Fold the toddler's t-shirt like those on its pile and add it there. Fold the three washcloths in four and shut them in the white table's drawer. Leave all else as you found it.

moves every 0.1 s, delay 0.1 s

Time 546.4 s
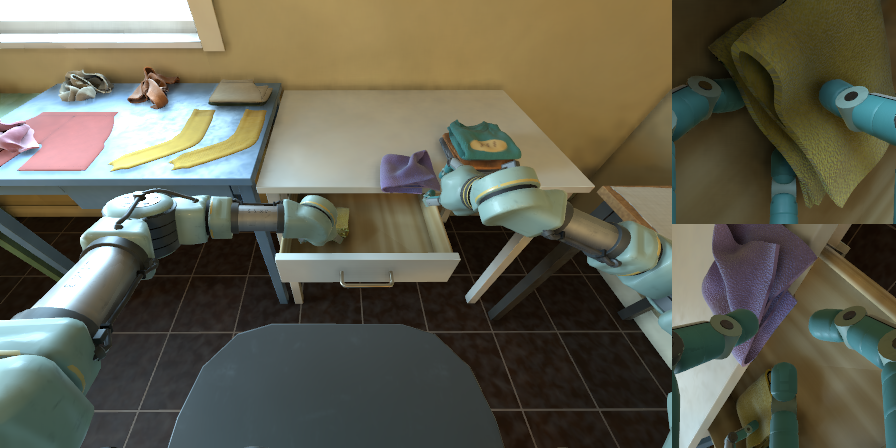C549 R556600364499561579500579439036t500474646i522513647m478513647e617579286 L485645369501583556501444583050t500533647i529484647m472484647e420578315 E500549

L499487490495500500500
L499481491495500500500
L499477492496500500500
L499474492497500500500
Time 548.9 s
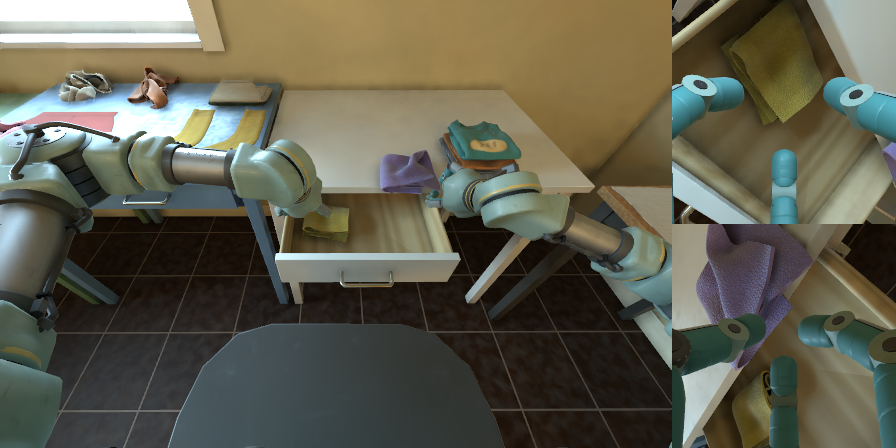C549 R558603366496561579502580439019t500481645i514508644m486508644e619579284 L478604358504580560504440580056t500535647i531482647m469482647e407550316 E500549

R512521510502493500500 L479475488505508499500
R511521510502493500500m488507506 L479475488505508499500
R510520510502493500500 L479476490506509500500
R509519510502492500500i502501501 L480477491506508500500
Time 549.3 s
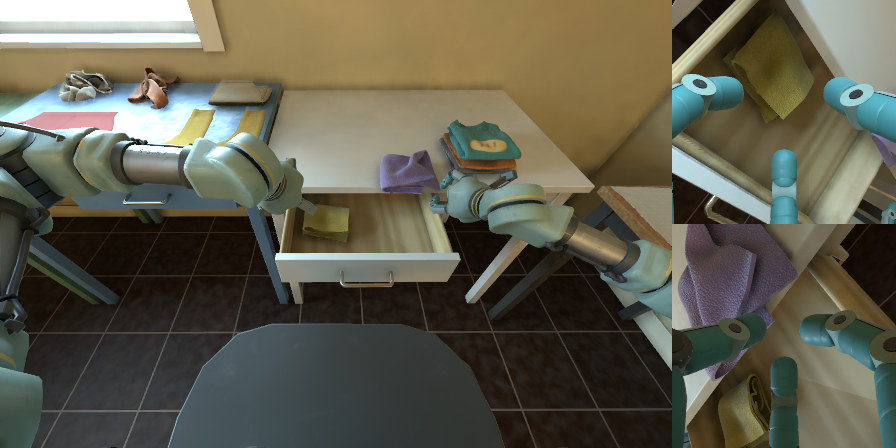C549 R562611369490559580507581441026t500479646i518510646m482510646e622581278 L471596354510576564511435575056t500535647i531482647m468482647e397547311 E500549

R508515510502493500500 L482479492505508499500
R506512510501493500500 L484481494505508499500
R503508511501495500500 L487484496505508499500
R501506511 L489486498504507499500
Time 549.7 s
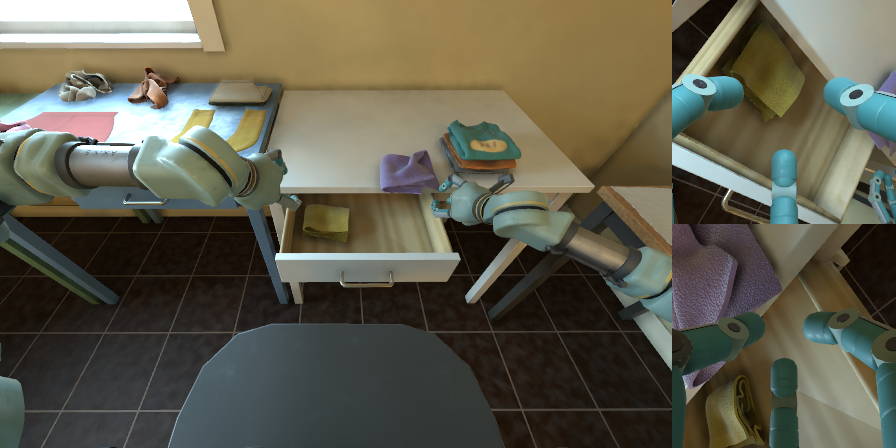C549 R564616373483558580512582443028t500478647i519511646m481511646e623581276 L465589352517572567517430570056t500535647i531482647m468482647e387546305 E500549

R499504511 L491487499504506499500
R498503511 L492489499503506499500
R498502512 L493490499503506499500
R498502512 L493491499503506499500
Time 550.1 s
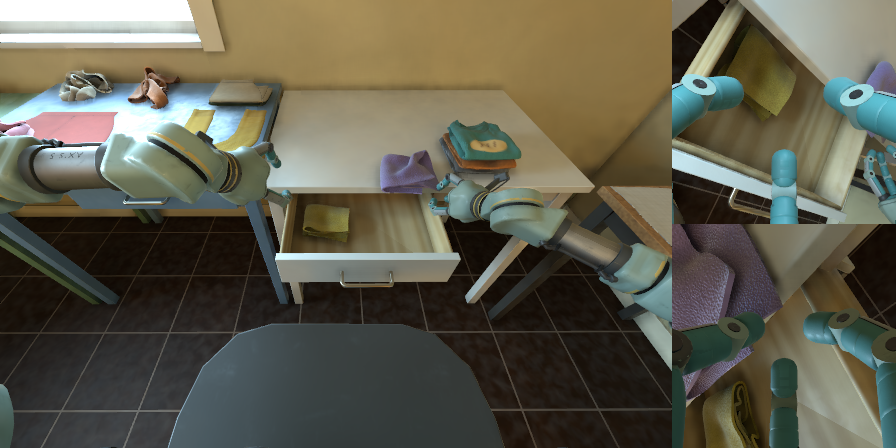C549 R564618378481557580513582444028t500478647i519511647m481511646e622582277 L463585352524569569522427565056t500535647i531482647m468482647e381546300 E500549

R498501512 L494491499503506499500
R497501512 L494491499503506499500
R498500511 L495492499503505499500
R498501510 L495493499502505499500
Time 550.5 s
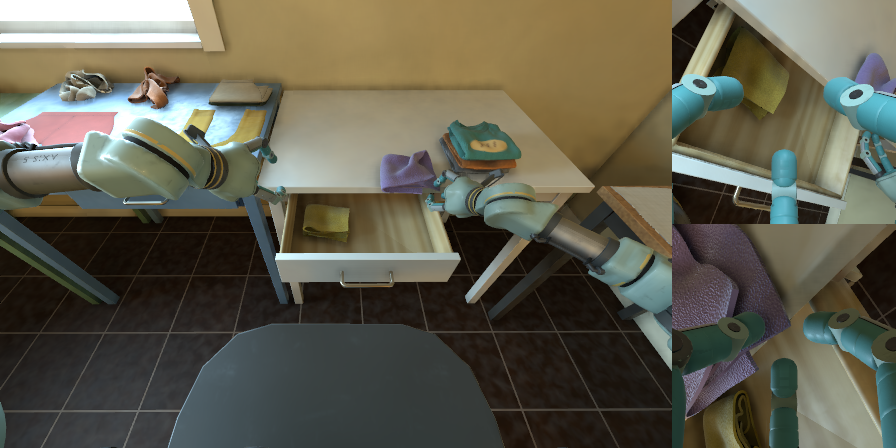C549 R564619382481558580513582444028t500478647i519511647m481511646e620583280 L461583352529566569526425561056t500535647i531482647m468482647e376547295 E500549

R499500507 L496494499502504499500
R499500505 L497494499
hold
hold
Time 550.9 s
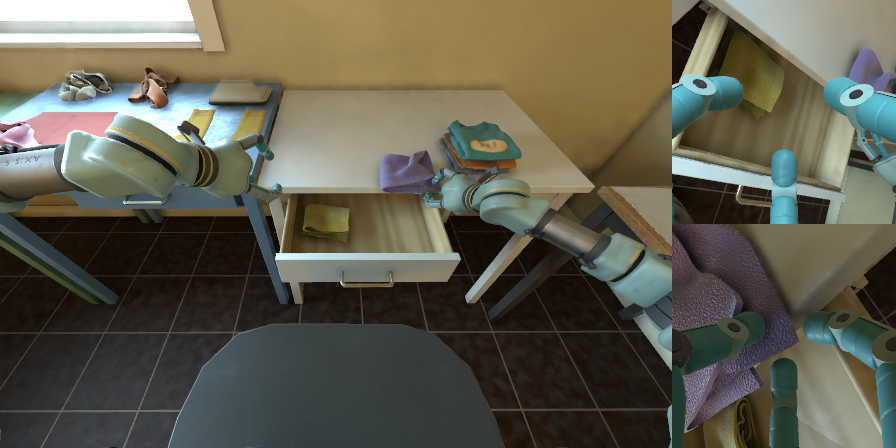C549 R563620385482558580513582444028t500478647i519511647m481511646e618583282 L460581352533564569527423558056t500535647i531482647m468482647e373547292 E500549

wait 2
R499498500t500502499i497498499m503498499
R498497501t500506498i493496497m507496497
R498496501t500501499i498499499m502499499
R498496501t500505498i494496497m506497497
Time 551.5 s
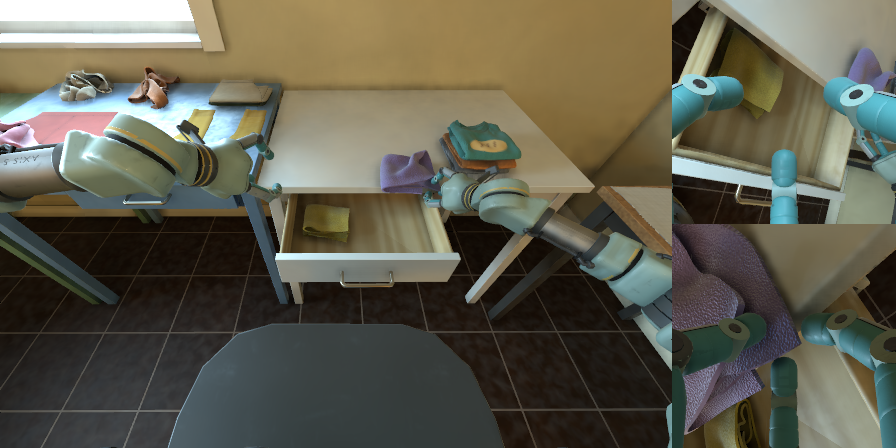C549 R563620385482557580513582444023t500480646i517510646m484510646e618583283 L460581352533564569527423558056t500535647i531482647m468482647e373547292 E500549

R499495501t500508497i490494495m510494495
R499495502
R499494502t500497503i503502504m496502504
R499494502500499500500t500496503i505503504m495503504
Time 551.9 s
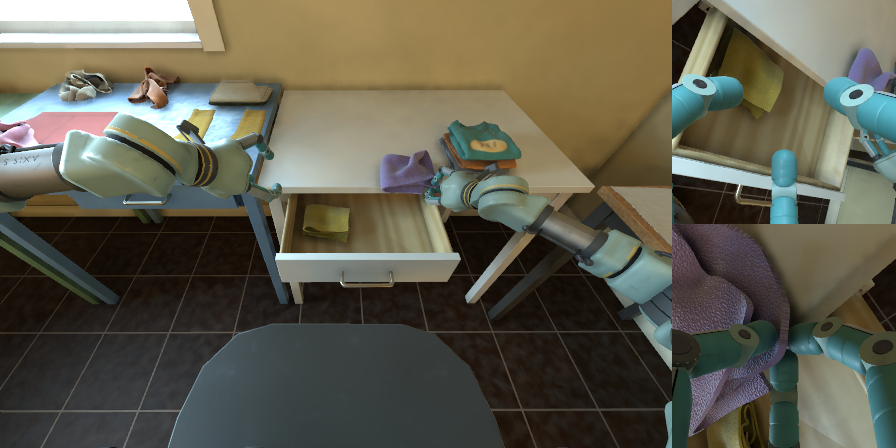C549 R563619386482557580513582444005t500488643i508505641m492505641e617583284 L460581352533564569527423558056t500535647i531482647m468482647e373547292 E500549

R500494502t500502500i498499500m502499500
R500495503t500511495i488493493m512493493
R500495502t500511494i487492492m513492492
R499496501t500508496i490494494
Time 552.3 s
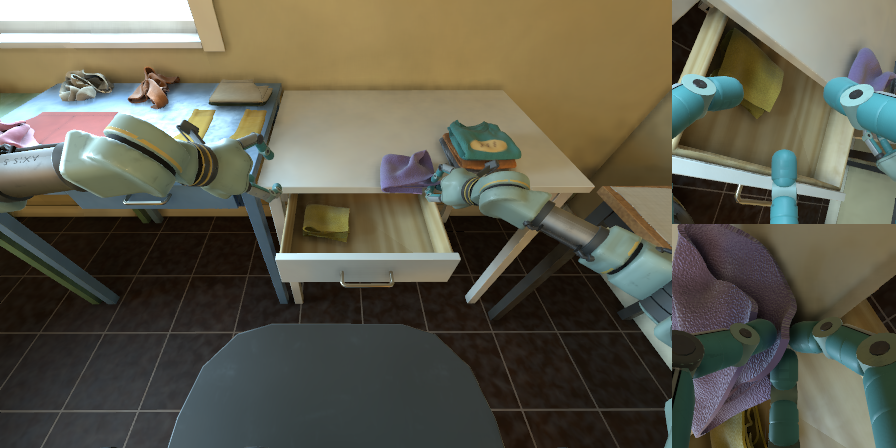C549 R563617387481558580514582444004t500488644i508505643m492505643e617582285 L460581352533564569527423558056t500535647i531482647m468482647e373547292 E500549

R500496500m509495495
hold
hold
R500499499
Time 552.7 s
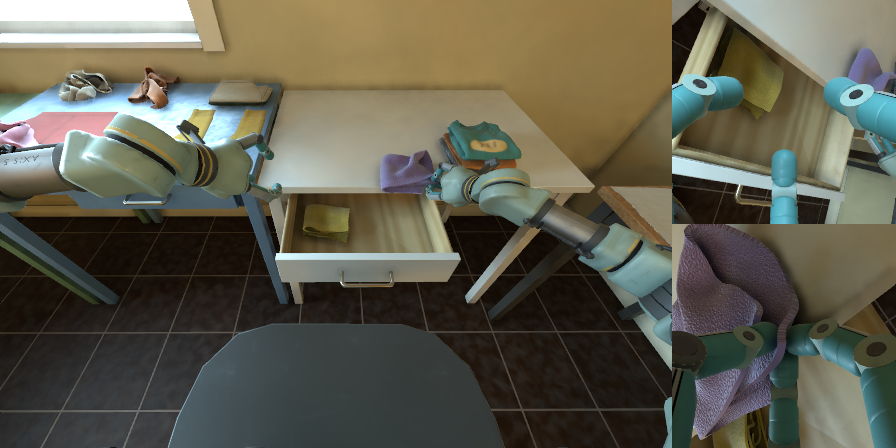C549 R562616388481557580514582444003t500489644i508505643m493504643e617582285 L460581352533564569527423558056t500535647i531482647m468482647e373547292 E500549

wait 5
R500498499
hold
R500497500
R500496500
R500495500
R499494500
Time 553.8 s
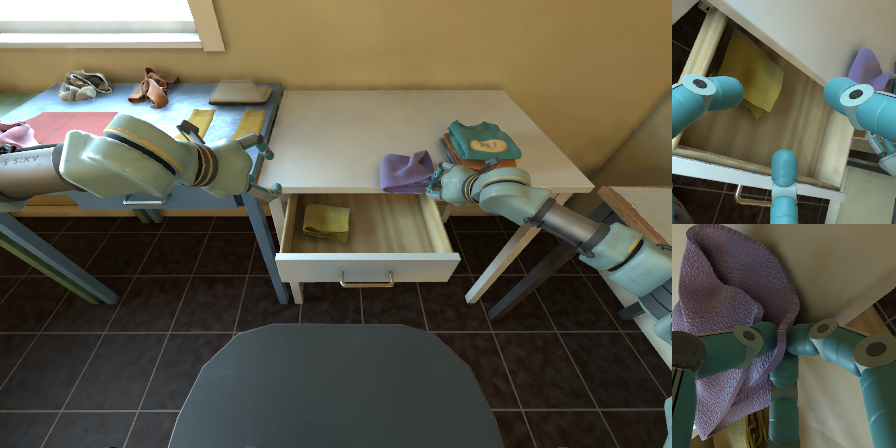C549 R563616388481558580514582444003t500489644i508505643m493504643e617581285 L460581352533564569527423558056t500535647i531482647m468482647e373547292 E500549

R499490501500501500500
R497485503
R495477505500502500500
R493471507500502500500
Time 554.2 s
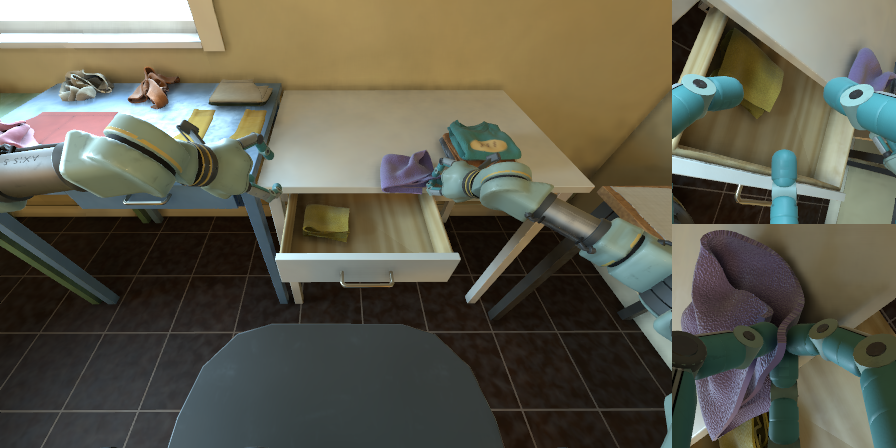C549 R562613389482558580513582444003t500489644i508505643m493504643e617580286 L460581352533564569527423558056t500535647i531482647m468482647e373547292 E500549

R491466508500502500500
R490463509500502500500
R489461509501502500500
R490460510501503500500
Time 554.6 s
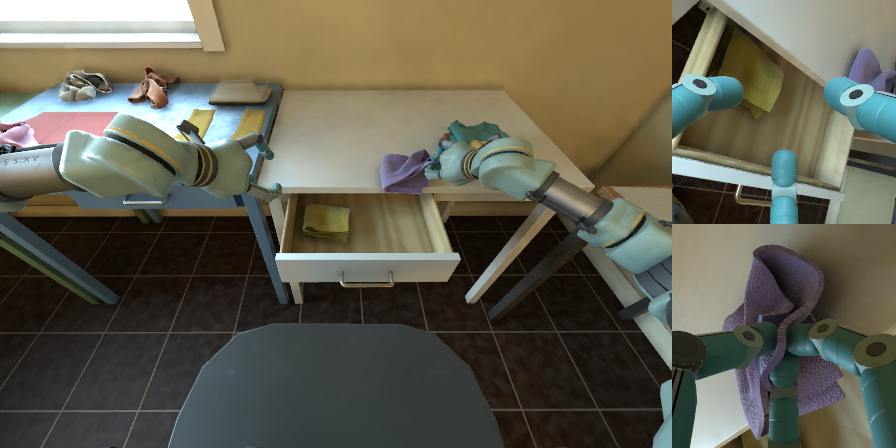C549 R559602392483558580512582444003t500489644i508505643m493504643e615576291 L460581352533564569527423558056t500535647i531482647m468482647e373547292 E500549

R488457510
R487455511500502500500
R487452511501502500500
R486451511501503500500
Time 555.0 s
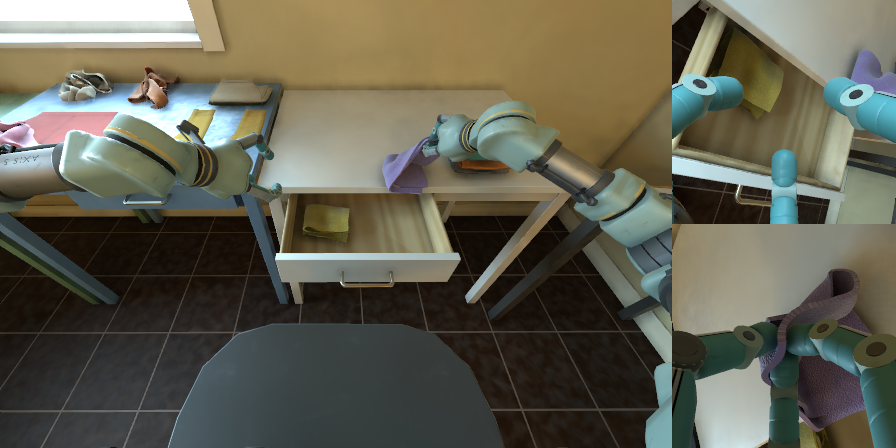C549 R555588396486557581510582444003t500489644i508505643m493504643e611570297 L460581352533564569527423558056t500535647i531482647m468482647e373547292 E500549

R486450510
R486450509501502500500
R487452507501502500500
R487454505501502500500e480479517
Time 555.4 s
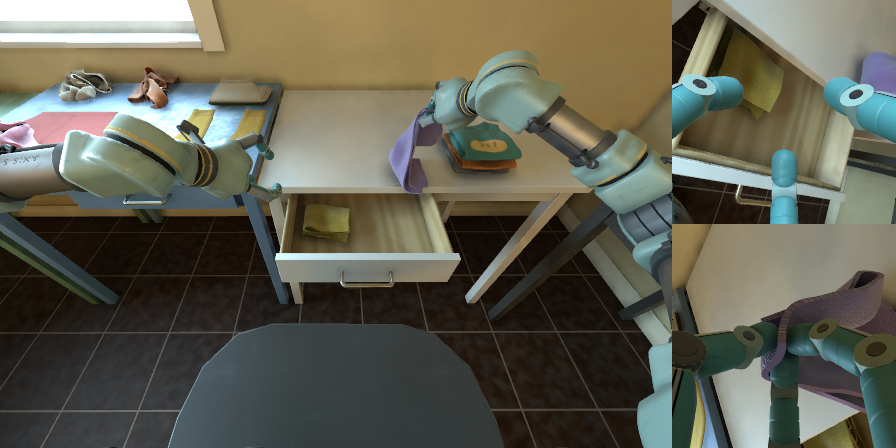C549 R551571400488556582508583444003t500489644i508505643m493504643e606561303 L460581352533564569527423558056t500535647i531482647m468482647e373547292 E500549

R488456502501502500500
R488458500
R490460498
R489462497501500500500
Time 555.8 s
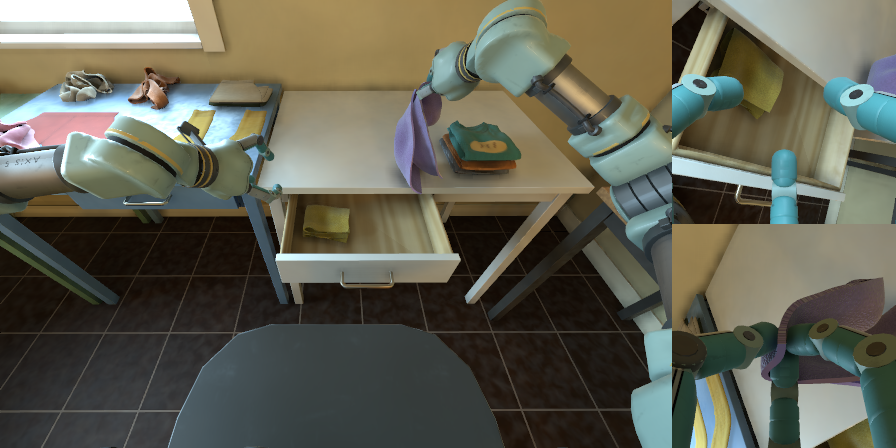C548 R552557406490556582507583445003t500489644i508504643m493504643e605553312 L465581357533564569528423558056t500535647i531482647m468482647e378547297 E500549

R491463497
R490463496
R490464496501500500500
R491464495
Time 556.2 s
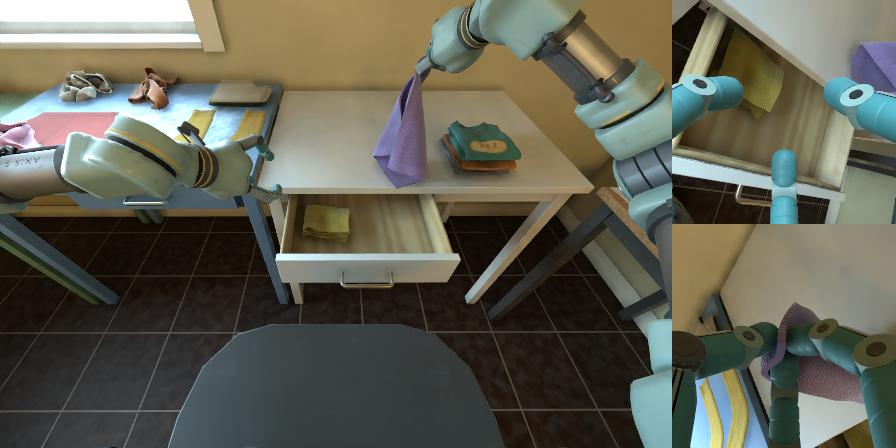C548 R548544405490555583507584445003t500489644i508504643m493504643e602546315 L465581357533564569528423558056t500535647i531482647m468482647e378547297 E500549

R491465496501500500500
R491465495501500500500
R492468496
R492471496501500500500
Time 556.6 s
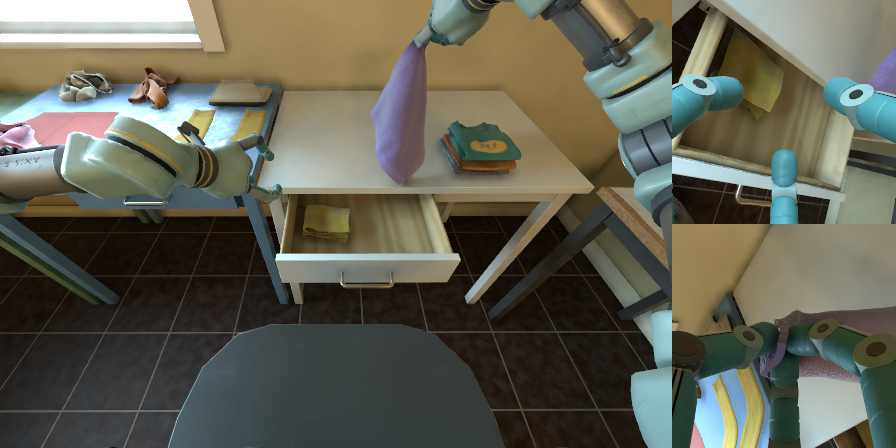C548 R545532404490554583507584446003t500489644i508504643m493504643e598538316 L465581357533564569528423558056t500535647i531482647m468482647e378547297 E500549

R494477497
R496482497501500501500
R498489498
hold
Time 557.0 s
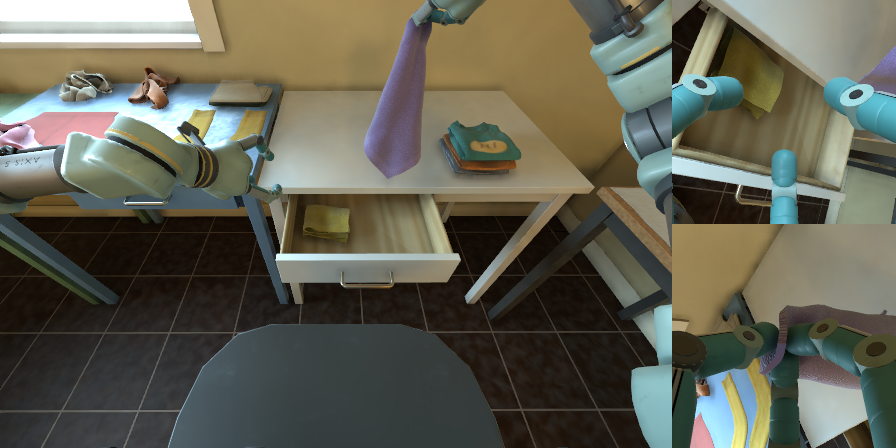C548 R543525403490553584507584447003t500489644i508504643m493504643e595532317 L465581357533564569528423558056t500535647i531482647m468482647e378547297 E500549

hold
hold
hold
hold
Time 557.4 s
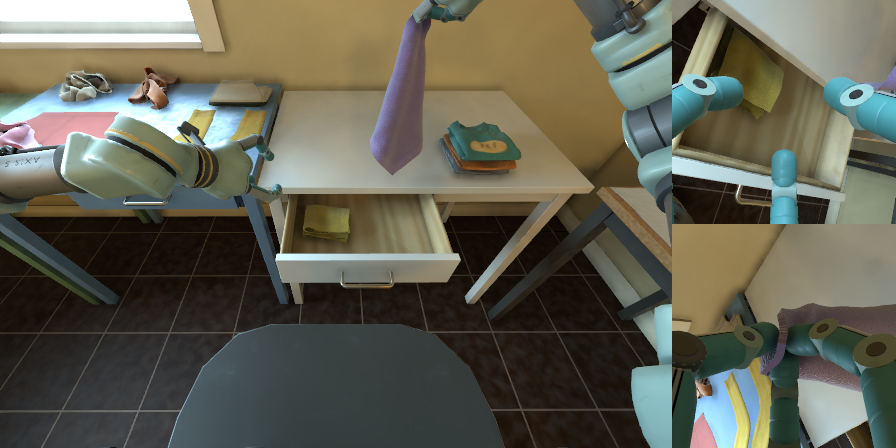C548 R543525403490553584506585447003t500489644i508504643m493504643e595532317 L465581357533564569528423558056t500535647i531482647m468482647e378547297 E500549

R501499498
R502499498
hold
hold
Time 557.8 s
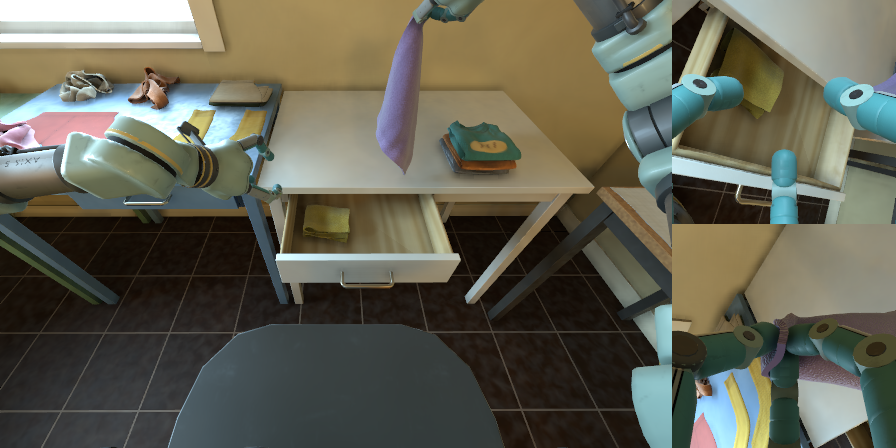C548 R543525403490553584506585447003t500489644i508504643m493504643e595532317 L465581357533564569528423558056t500535647i531482647m468482647e378547297 E500549

hold
hold
hold
hold
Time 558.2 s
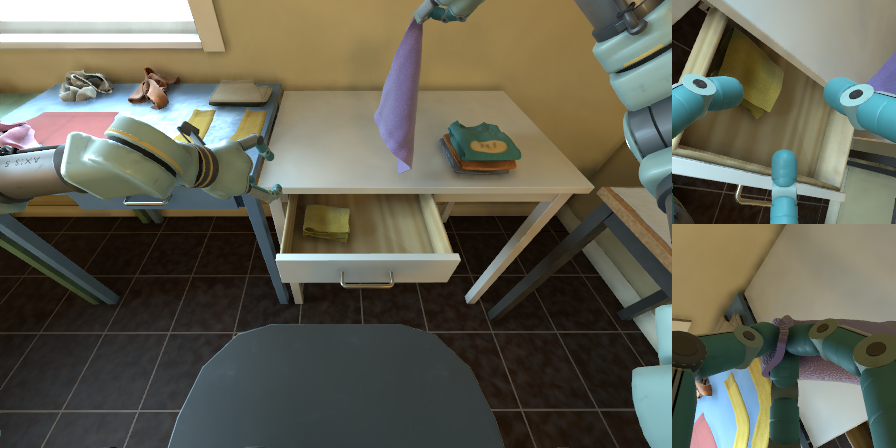C548 R543525403489553584506585447003t500489644i508504643m493504643e595532317 L465581357533564569528423558056t500535647i531482647m468482647e378547297 E500549

hold
hold
R500498498
R499498496 B502499500
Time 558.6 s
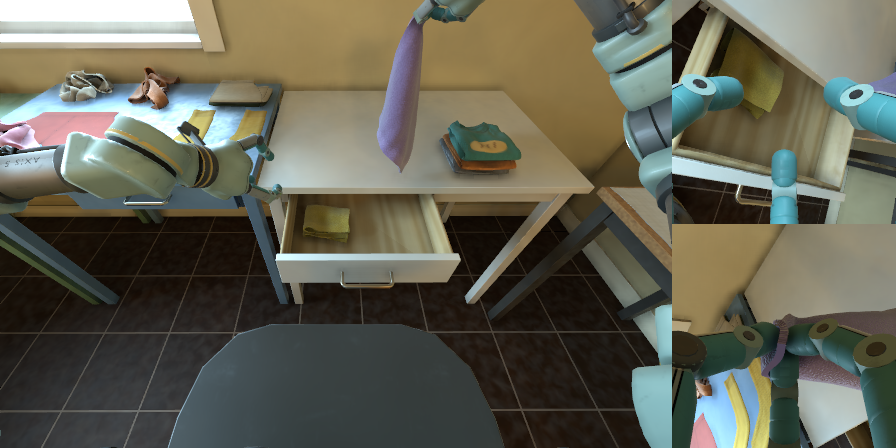C548 R543525403490553584506585447003t500489644i508504643m493504643e595532317 L465581357533564569528423558056t500535647i531482647m468482647e378547297 E500549

R499498495 B503499500
R499499494 B505499500
R498500492 B507498500
R496499489 L500499499 B509497500
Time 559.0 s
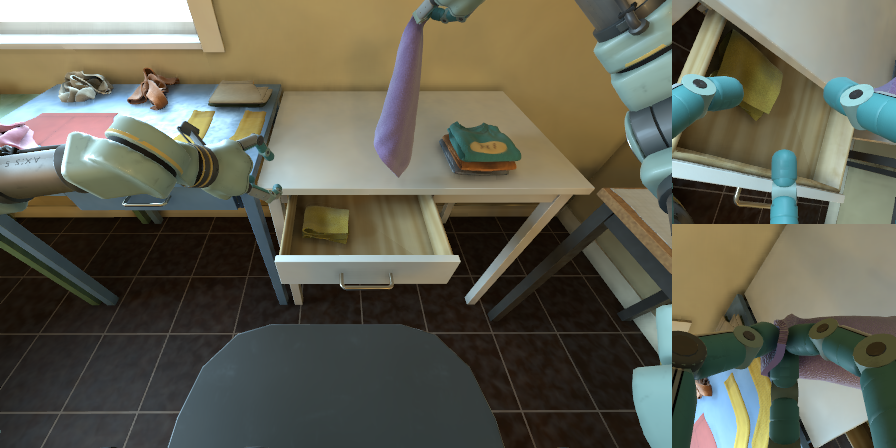C549 R541527405490553584506585447003t500489644i508504643m493504643e592534319 L462583361534564569528423558056t500535647i531482647m468482647e375549302 E500549

R496499488 L501499499500501500500 B510497500
R497499486 B511497499
R495498484 B512496499
R495498483 B513496500
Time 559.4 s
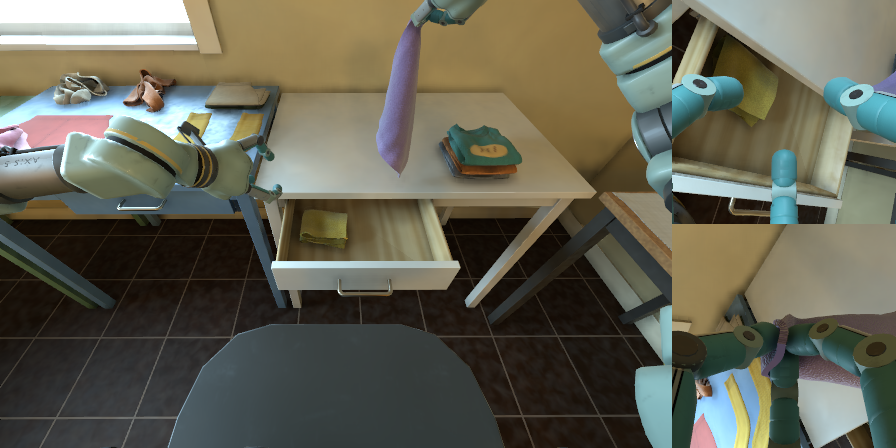C549 R542528396491553584506585447003t500489644i508504643m493504643e595535312 L465584356535564568529423557056t500535647i531482647m468482647e377551296 E500549

R495498482 B514496500
R495498482 B515496499
R494498481 B515495499
R494499480500499500500 B516495500
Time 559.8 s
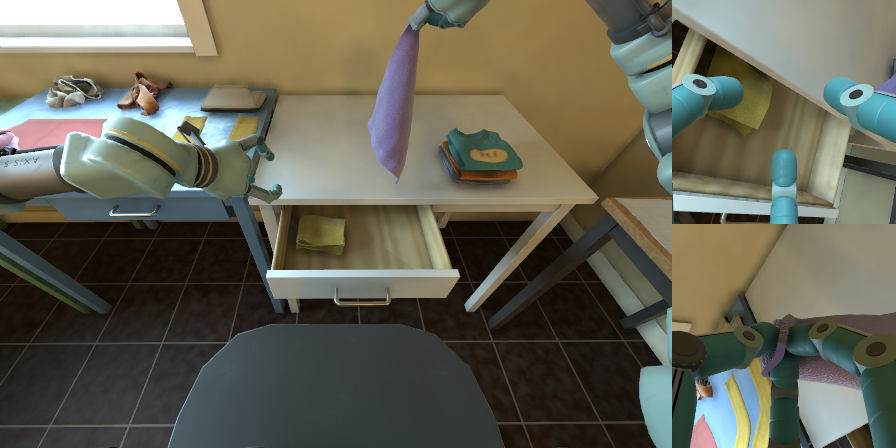C549 R542528388490553584506585447003t500489644i508504643m493504643e600533309 L468584352534564569528423558056t500535647i531482647m468482647e380550291 E500549

R493499479 B516495500
R494499479 B516495499
R493499480 B516495499
R494498479 B516495500
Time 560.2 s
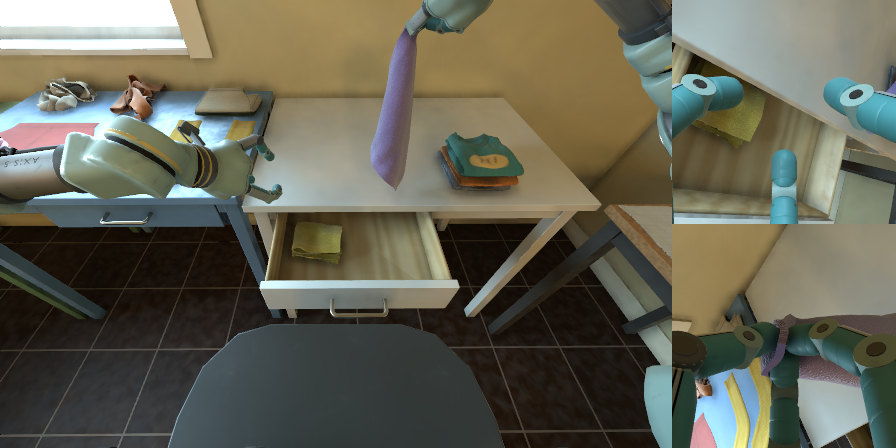C549 R537529384489553584507585447003t500489644i508504643m493504643e600533311 L465586355534564569528423558056t500535647i531482647m468482647e378552294 E500549

R493498480 B515495500
R493499481 B515496499
R494498481 B514496499
R494498483 B513496500
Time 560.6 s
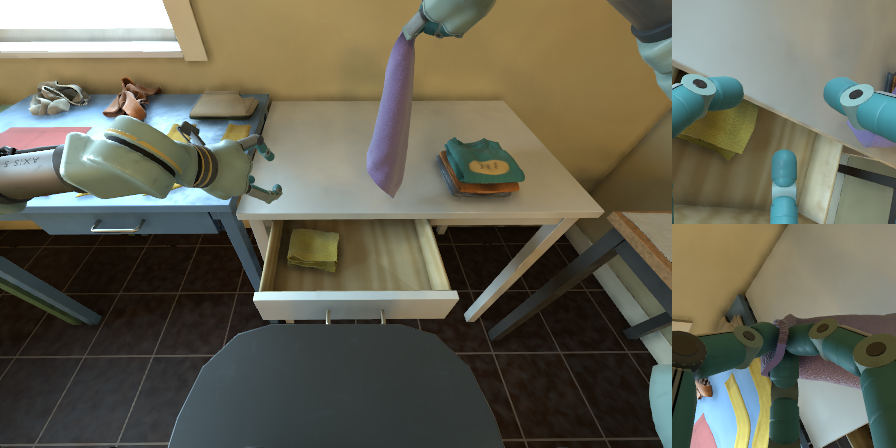C549 R532529374489553584507585448003t500489644i508504643m493504643e598530306 L463585351534564569528423558056t500535647i531482647m468482647e375551290 E500549

R495498484 B512496500
R496498485 B511497500
R497499487 B509497500
R497499489 B508498500
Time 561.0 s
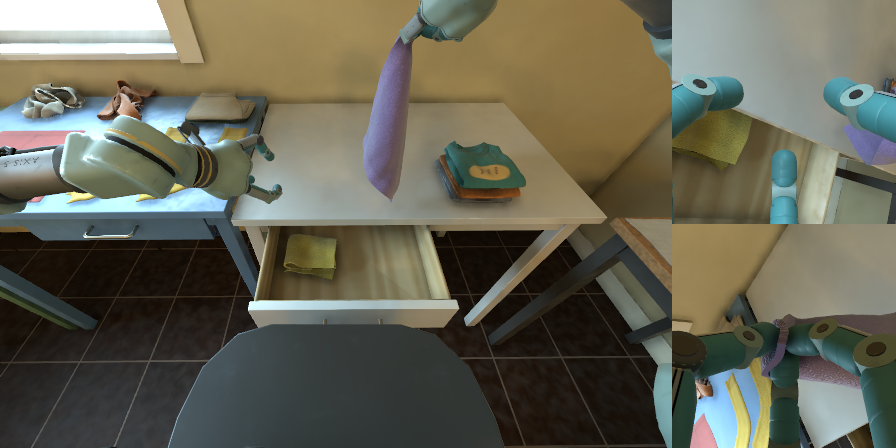C549 R533528373489553584507585448003t500489644i508504643m493504643e601527309 L465584356534564569528423558056t500535647i531482647m468482647e378551295 E500549

R497499490 B506498499
R498498492 B505499499
R499498494
B501499500
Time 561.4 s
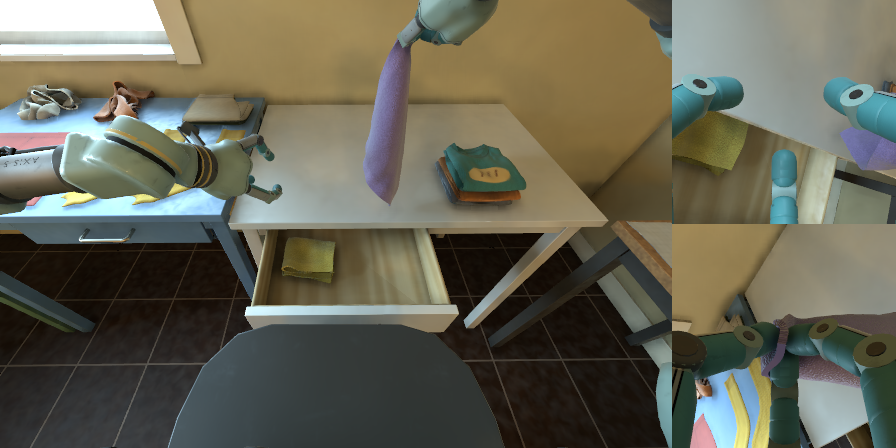C549 R530526371488553584507585447003t500489644i508504643m493504643e600524310 L463582356533564569528423558056t500535647i531482647m468482647e377549295 E500549

hold
hold
hold
L500499500
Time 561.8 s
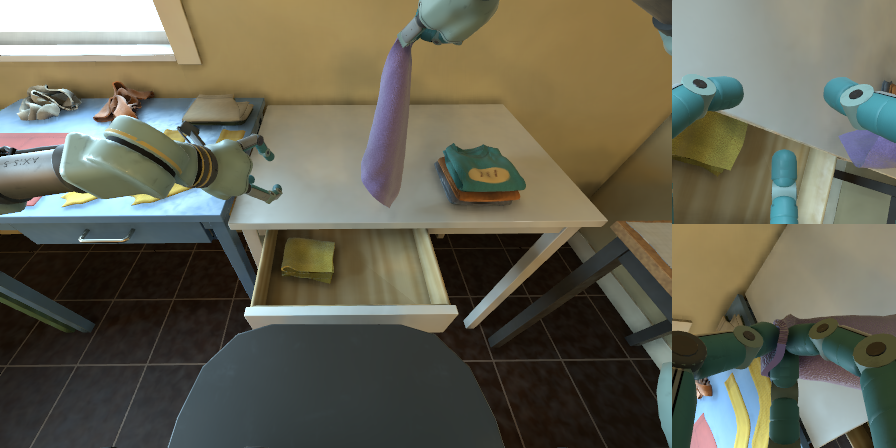C549 R530526371489553584507585447003t500489644i508504643m493504643e600523310 L463582356533564569528423558056t500535647i531482647m468482647e377549296 E500549

R499499499
hold
hold
hold
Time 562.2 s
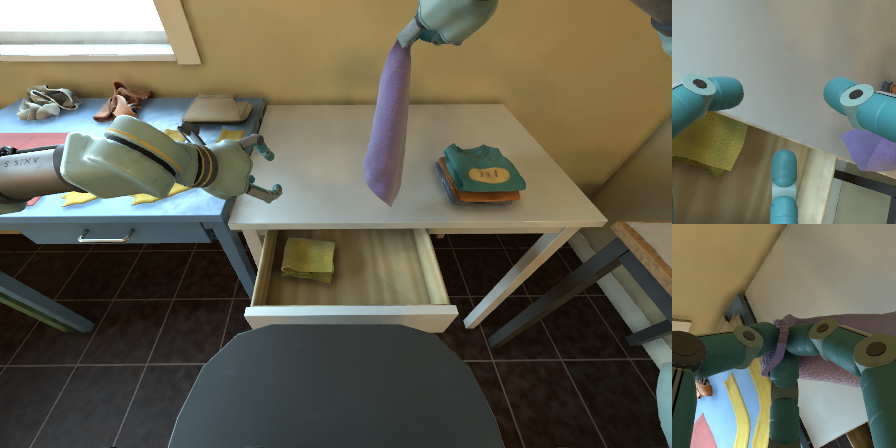C549 R530526371489553584507585447003t500489644i508504643m493504643e600523310 L463582356533564569528423558056t500535647i531482647m468482647e377549296 E500549

hold
hold
hold
hold
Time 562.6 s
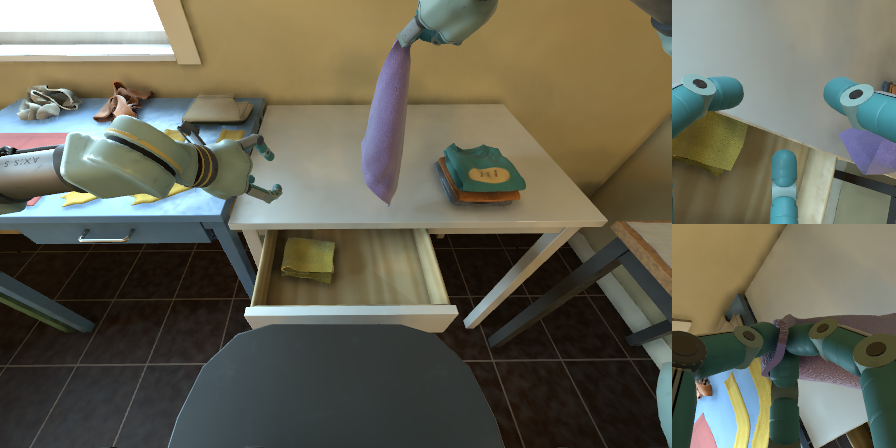C549 R530526371489553584507585447003t500489644i508504643m493504643e600523310 L463582356533564569528423558056t500535647i531482647m468482647e377549296 E500549

hold
hold
hold
hold
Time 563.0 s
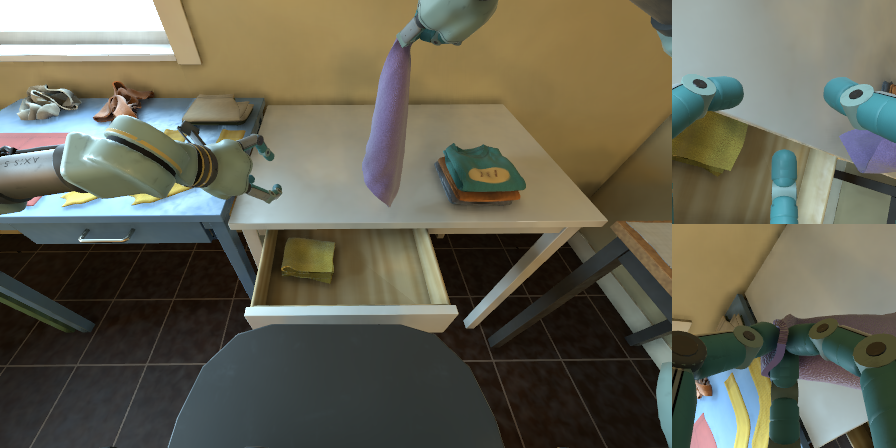C549 R530526371489553584507585447003t500489644i508504643m493504643e600523310 L463582356533564569528423558056t500535647i531482647m468482647e377549296 E500549

hold
hold
hold
hold
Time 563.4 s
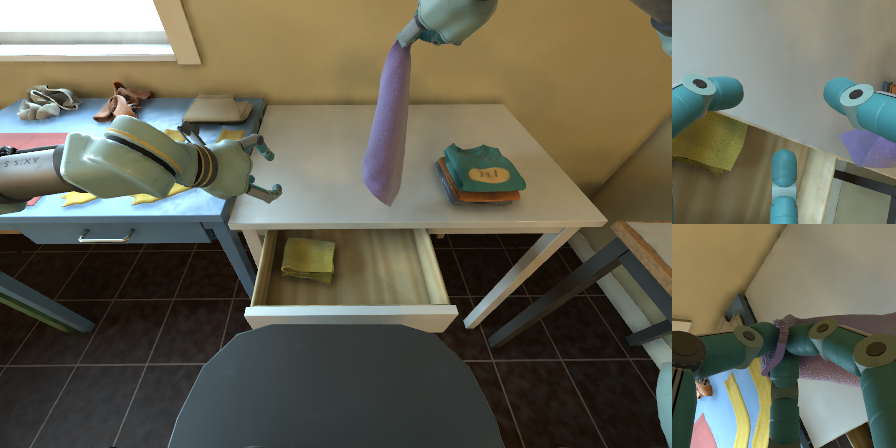C549 R530526371489553584507585447003t500489644i508504643m493504643e600523310 L463582356533564569528423558056t500535647i531482647m468482647e377549296 E500549

hold
hold
hold
hold
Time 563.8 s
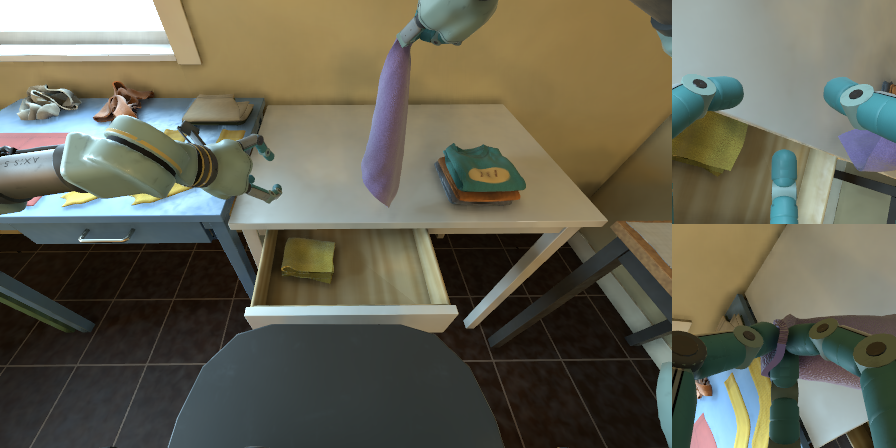C549 R530526371489553584507585447003t500489644i508504643m493504643e600523310 L463582356533564569528423558056t500535647i531482647m468482647e377549296 E500549

hold
hold
hold
hold
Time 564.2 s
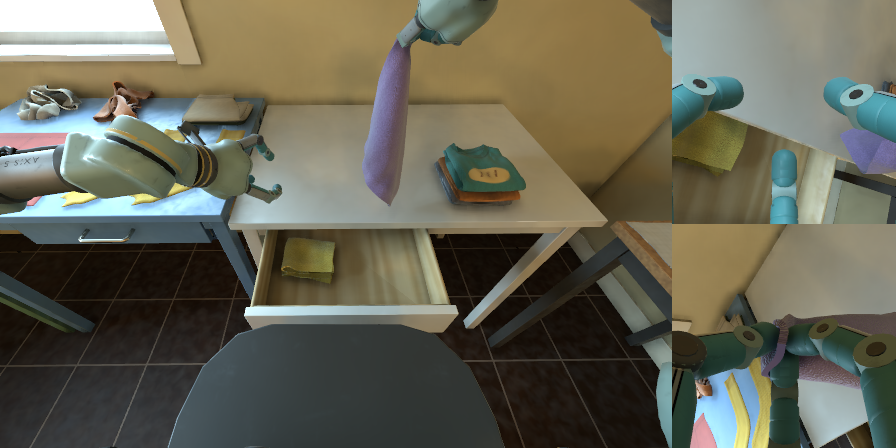C549 R530526371489553584507585447003t500489644i508504643m493504643e600523310 L463582356533564569528423558056t500535647i531482647m468482647e377549296 E500549

hold
hold
hold
hold
hold
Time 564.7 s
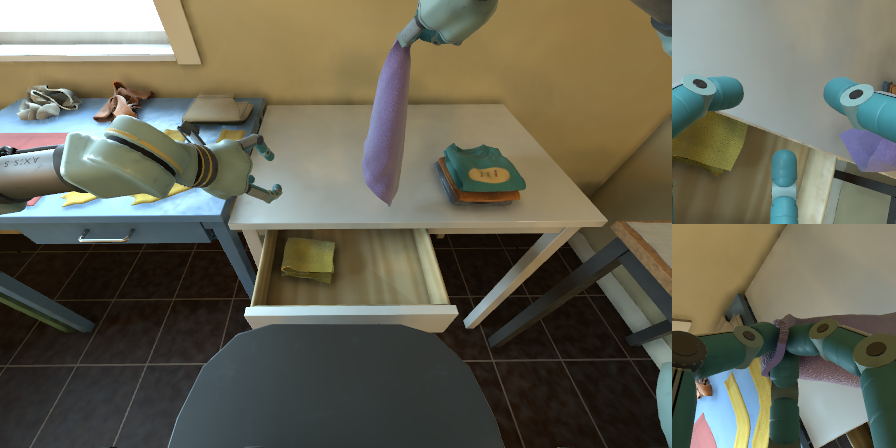C549 R530526371489553584507585447003t500489644i508504643m493504643e600523310 L463582356533564569528423558056t500535647i531482647m468482647e377549296 E500549

hold
hold
hold
hold
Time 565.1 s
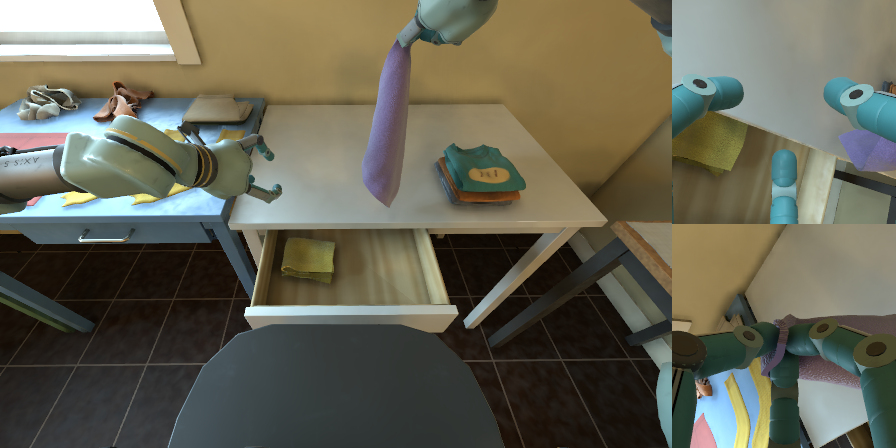C549 R530526371489553584507585447003t500489644i508504643m493504643e600523310 L463582356533564569528423558056t500535647i531482647m468482647e377549296 E500549

hold
hold
hold
hold
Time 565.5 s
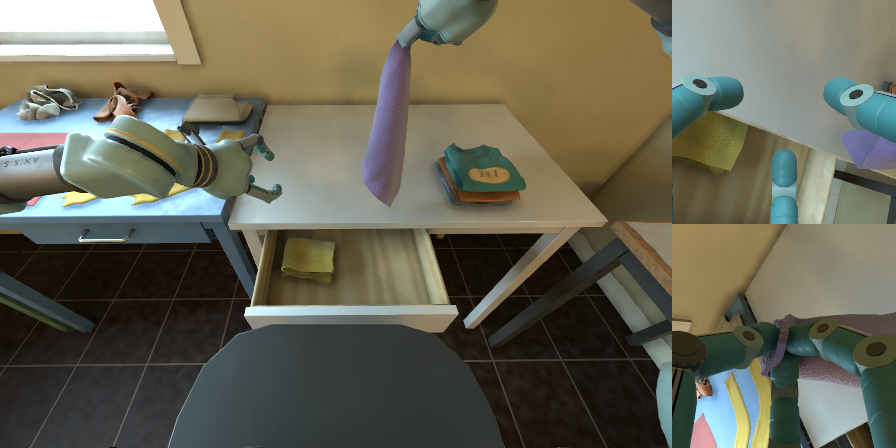C549 R530526371489553584507585447003t500489644i508504643m493504643e600523310 L463582356533564569528423558056t500535647i531482647m468482647e377549296 E500549

hold
hold
hold
R501499498500499500500 L501498498499500499500
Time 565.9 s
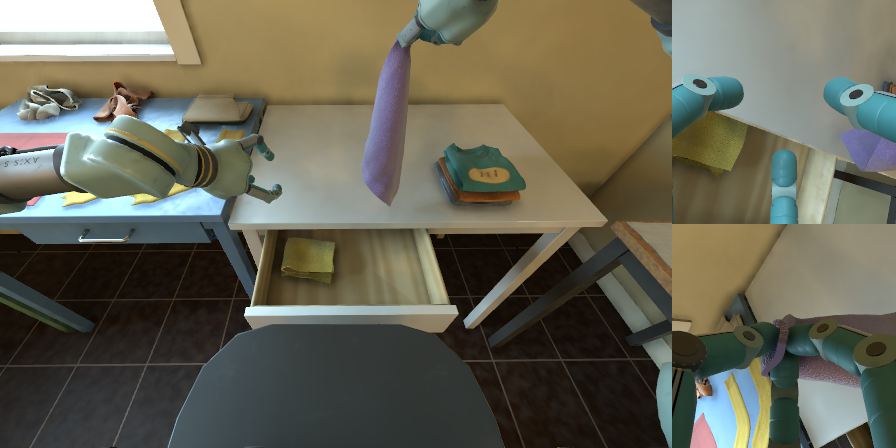C549 R530526371489553584507585447003t500489644i508504643m493504643e600523310 L463582356533564569528423558056t500535647i531482647m468482647e377549296 E500549

R501499497500497500500 L501497497498500497500
R501499496500494500500 L502495495496499495500
R501498494500492500500 L502494494495499493500
R501498493500489500500 L503493492494499492500
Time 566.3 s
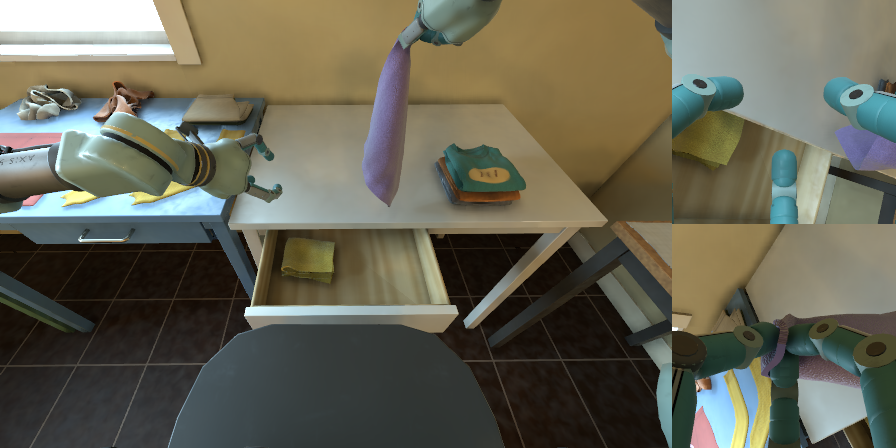C549 R530526370485553583510585448003t500489644i508504643m493504643e601524310 L464582355536565567525424560056t500535647i531482647m468482647e376549295 E500549

R501499492500488500500 L503492492493498490500
R501499492500487500500 L503492491492498489500
R501499493501487500500 L503492491491498489500
R501499493501487501500 L503492491491499489500
